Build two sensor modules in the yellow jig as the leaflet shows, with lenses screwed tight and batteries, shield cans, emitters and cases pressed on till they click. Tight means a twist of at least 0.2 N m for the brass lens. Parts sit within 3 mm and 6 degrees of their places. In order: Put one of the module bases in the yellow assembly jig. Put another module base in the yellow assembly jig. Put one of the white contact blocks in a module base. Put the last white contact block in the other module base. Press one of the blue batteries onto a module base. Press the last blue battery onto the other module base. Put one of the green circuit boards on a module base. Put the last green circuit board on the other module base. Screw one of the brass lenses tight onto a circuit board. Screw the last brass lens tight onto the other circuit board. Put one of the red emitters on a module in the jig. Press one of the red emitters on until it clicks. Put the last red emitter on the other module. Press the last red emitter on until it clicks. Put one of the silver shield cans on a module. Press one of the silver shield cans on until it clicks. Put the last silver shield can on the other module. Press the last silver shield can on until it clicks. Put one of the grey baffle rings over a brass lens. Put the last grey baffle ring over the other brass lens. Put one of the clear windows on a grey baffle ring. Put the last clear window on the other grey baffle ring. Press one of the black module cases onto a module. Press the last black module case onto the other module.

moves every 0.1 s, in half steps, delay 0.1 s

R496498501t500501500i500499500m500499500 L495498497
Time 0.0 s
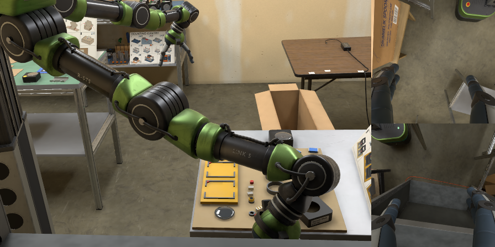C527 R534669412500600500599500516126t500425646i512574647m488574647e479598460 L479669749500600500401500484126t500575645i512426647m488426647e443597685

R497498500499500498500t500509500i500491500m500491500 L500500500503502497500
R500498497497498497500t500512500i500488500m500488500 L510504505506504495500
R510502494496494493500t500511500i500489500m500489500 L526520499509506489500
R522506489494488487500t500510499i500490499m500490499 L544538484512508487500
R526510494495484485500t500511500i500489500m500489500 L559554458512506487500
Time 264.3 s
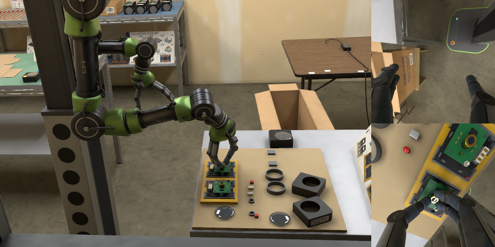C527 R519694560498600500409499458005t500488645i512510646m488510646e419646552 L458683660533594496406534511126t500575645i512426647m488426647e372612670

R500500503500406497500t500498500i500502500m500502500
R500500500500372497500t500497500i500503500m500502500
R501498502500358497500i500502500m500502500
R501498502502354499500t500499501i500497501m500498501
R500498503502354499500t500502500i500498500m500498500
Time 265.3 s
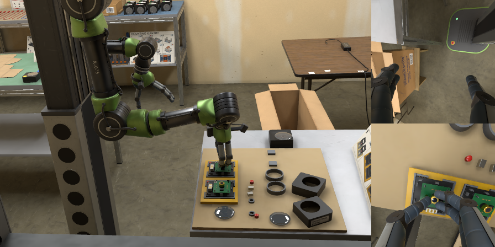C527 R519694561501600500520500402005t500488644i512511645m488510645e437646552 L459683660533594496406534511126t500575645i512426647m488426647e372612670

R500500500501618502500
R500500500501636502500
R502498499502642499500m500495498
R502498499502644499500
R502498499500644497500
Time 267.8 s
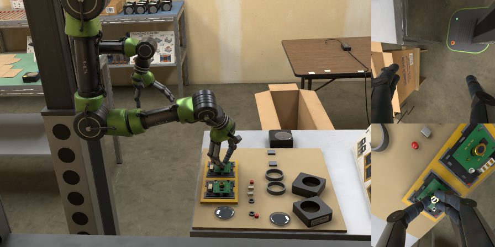C527 R519694560498600500412498453005t500489644i512511646m488510646e419646552 L458683660533594496406534511126t500575645i512426647m488426647e372612670

R503498500500558494500
R501498502
Rt500503499i500498499m500497499
hold
hold
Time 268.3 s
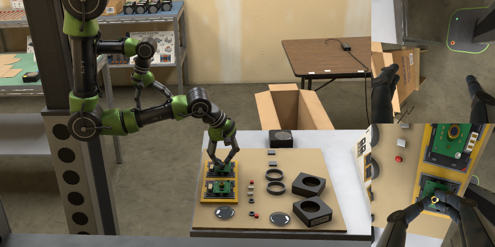C527 R520694560501600501403501476005t500489644i512512646m488510646e417645551 L458683660534594496406534511126t500575645i512426647m488426647e372612670

R498500501498456501500t500502499m500498499
R498500501498412501500t500501500i500499500m500499500
R498500501500376500500t500499500i500501500m500501500
R501500502502362499500t500498500i500502500m500503500
R501498502502356499500
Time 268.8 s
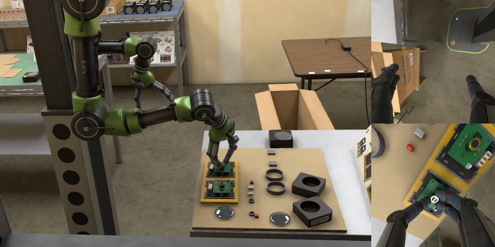C527 R519694560499600499422499437008t500487645i512513646m488511646e419646552 L458683660534594496406534511126t500575645i512426647m488426647e372612670

R501498502502354499500t500499501m500501501
R500498500502354499500t500502500i500498500m500498500
R498498501503362500500t500505498i500496499m500496499
R498498501503398500500t500506498m500495499
R500498500501448502500t500506498i500495499m500495499
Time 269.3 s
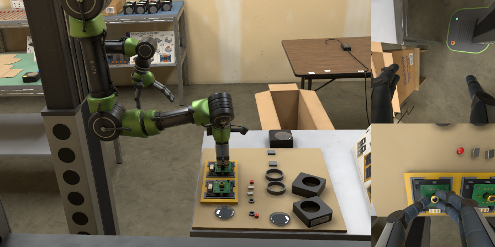C527 R519694561501600500507500400007t500488644i512513646m488511646e433646552 L458683660533594496406534511126t500575645i512426647m488426647e372612670

R500498500501518502500i500495498m500496498
R502500499500578503500t500506498i500494498m500495498
R502500499500618503500t500505498m500496498
R502500499500636500500t500504499i500497499m500497499
R502500499500642500500
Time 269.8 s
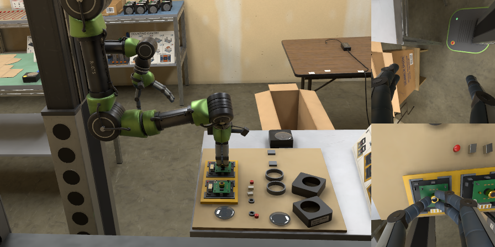C527 R519694560499600500471499404005t500488644i512511646m488510646e429646552 L458683660533594496406534511126t500575645i512426647m488426647e372612670

R502500499502644499500i500497499m500496499
R502500499500644497500t500506498i500496499
R502498499500638497500t500507497m500495498
R503498500500600494500
R503498500500558494500i500495498
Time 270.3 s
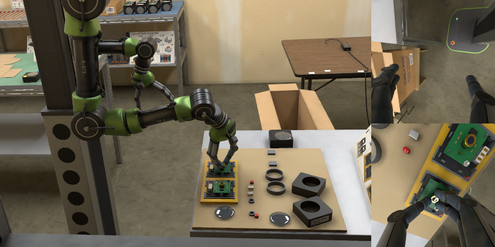C527 R519694560498600500408499460005t500489644i512512646m488510646e419646552 L458683660533594496406534511126t500575645i512426647m488426647e372612670

Rt500506498m500495498
Rt500503499i500497499m500497499
hold
hold
R498500501498458501500t500502499i500498499m500497499
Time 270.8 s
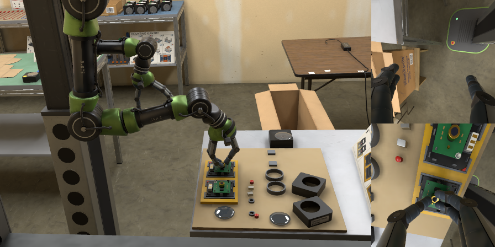C527 R520694560501600501403501476005t500489644i512512646m488510646e417645551 L458683660533594496406534511126t500575645i512426647m488426647e372612670

R498500501498414501500t500501500i500499500m500499500
R498500501498376501500t500499500i500501500m500501500
R500500503502362499500t500498500i500502500m500503500
R501498502502356499500t500498500i500502500
R501498502503354497500t500500501i500499500m500499500
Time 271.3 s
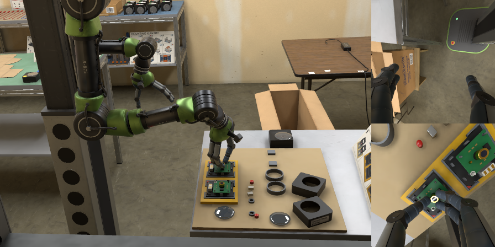C527 R519694560499600499435499424009t500487645i512514646m488512646e421646553 L458683660534594496406534511126t500575645i512426647m488426647e372612670

R500498500503354500500t500504499i500496499m500496499
R498498501503360500500t500506498i500495499m500495499
R498498501501398502500
R500498500501448502500
R500498500501518502500i500495498m500497499
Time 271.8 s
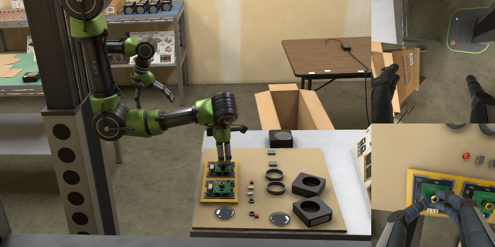C527 R519694561501600500517500402005t500488644i512513646m488509646e435646552 L458683660533594496406534511126t500575645i512426647m488426647e372612670

R502500499501578502500t500505498i500494498m500496499
R502500499501618502500
R502500499500636500500t500504499i500496499m500497499
R502500499500642500500i500498499
R502500499500644500500i500498499
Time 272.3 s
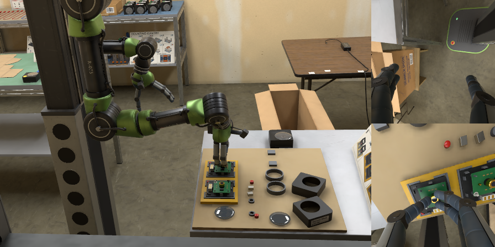C527 R519694560499600500453499412005t500488645i512510646m488511647e426646553 L458683660533594496406534511126t500575645i512426647m488426647e372612670

R502500499502646499500t500505498m500494498
R500500500500638497500t500506497m500493497
R501500502500600494500t500507497
R501500502500558494500
Ri500499500m500492497
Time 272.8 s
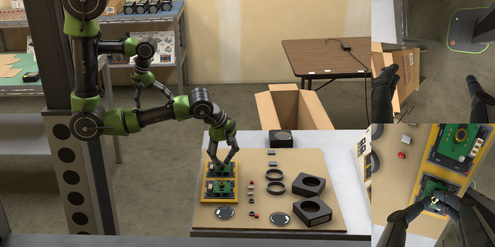C527 R520694560500600501404500473004t500490644i512509645m488512647e417645551 L458683660533594496406534511126t500575645i512426647m488426647e372612670

Rm500491496
hold
hold
R498500501498474501500t500504499m500493498
R497500503498446501500t500501499m500497499
